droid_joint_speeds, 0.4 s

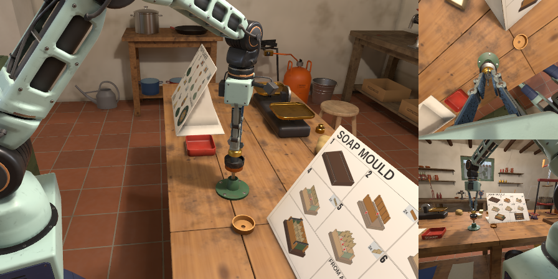R joints 6 32 24 88 -14 63 -122, 556 107 165, 0 0 -100, -60 -80 0, 18. Torso joints 330. Camera 180 -560 577, 36 80 -47, 92 -39 3

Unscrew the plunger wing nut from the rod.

[0.15, 0.04, 0.22, 0.00, -0.14, 0.03, -0.96, 0.72, 0.000]
